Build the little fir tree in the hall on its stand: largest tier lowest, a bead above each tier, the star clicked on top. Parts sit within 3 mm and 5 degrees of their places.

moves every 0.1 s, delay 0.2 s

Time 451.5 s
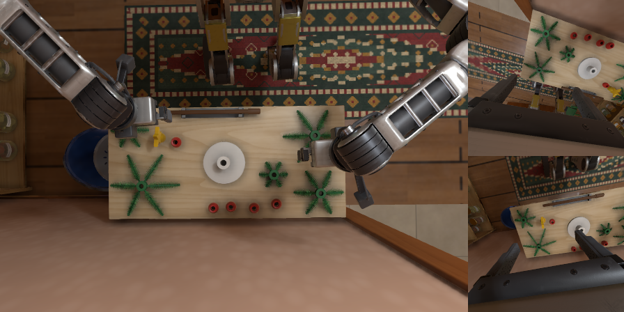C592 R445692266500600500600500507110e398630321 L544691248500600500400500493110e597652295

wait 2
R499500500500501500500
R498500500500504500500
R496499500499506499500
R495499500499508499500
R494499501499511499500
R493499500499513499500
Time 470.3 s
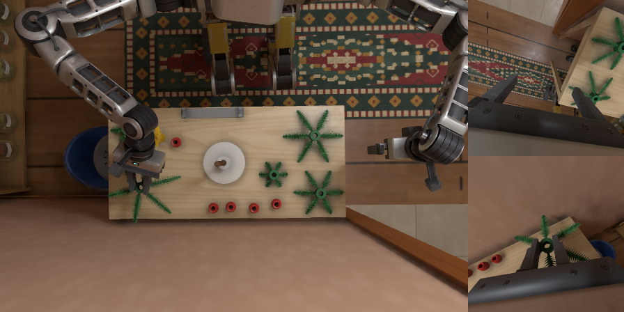C592 R434726226485567427402500520026e389692315 L594732252500600500400500493110e622699315

R513464502500481500500
R513464502499482499500
R513464503500482500500e501492504
R513463503500481500500e503490502
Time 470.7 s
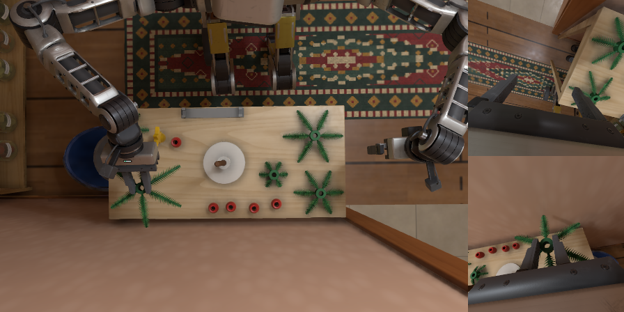C592 R439712227504567426400500495026e388691318 L594732252500600500400500493110e622699315

R513463503500481500500e505491498
R513464503500482500500e506491496
R513464503499482500500e508490494
R513465504499481500500e510489492
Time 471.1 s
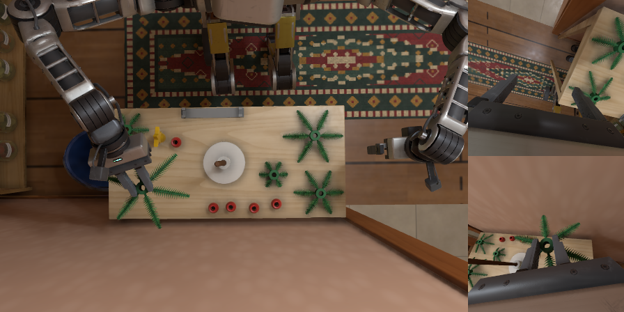C592 R445695228525567430406500467026e389688318 L594732252500600500400500493110e622699315

R514467504500481500500
R516472505500482501500
R518478506500482501500
R520484507500482500500
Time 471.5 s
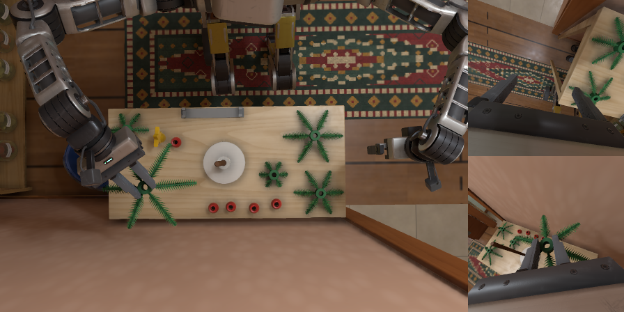C592 R452679230545567441421500439026e395682314 L594732252500600500400500493110e622699315

R523489507500481500500
R524494508500481500500
R526497508500482500500
R526499509500482500500
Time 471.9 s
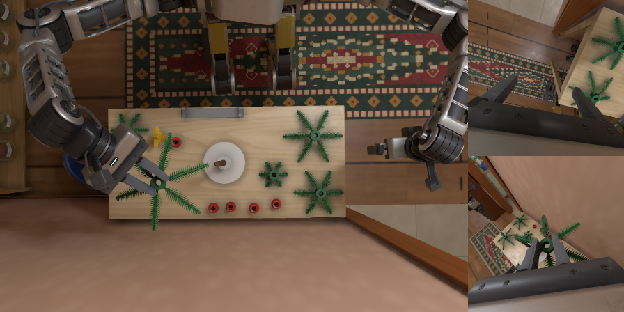C592 R460674233558567455439500421026e399680309 L594732252500600500400500493110e622699315

R526500509500482500500
R526501509500482499500
R527501509500482499500
R526501510500481500500e517497487
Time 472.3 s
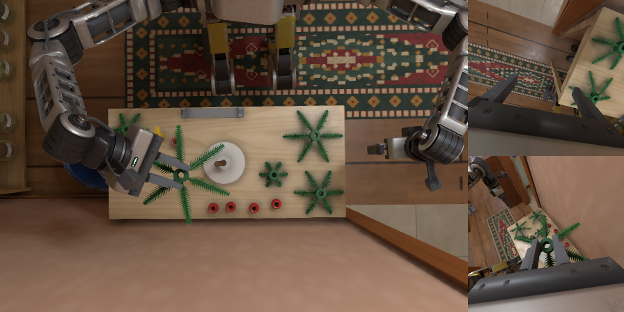C592 R472673237569567472463500407026e405680303 L594732252500600500400500493110e622699315

R525503509500482500500
R523513508500484500500
R519522507500486500500
R510522505500491500500
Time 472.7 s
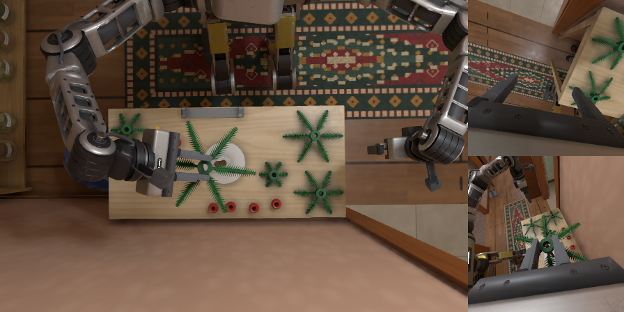C592 R483675242574567493490500401026e412679297 L594732252500600500400500493110e622699315

R503517502
R500510500
R500503500500500500500
R500500500
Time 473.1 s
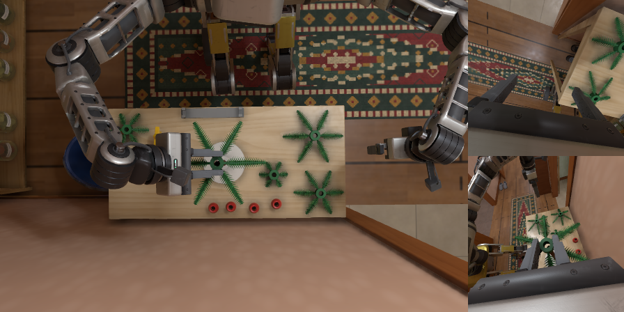C592 R487683243574567501501500400026e412684294 L594732252500600500400500493110e622699315

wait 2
R499501499
R499502499
R499504499
R500507500
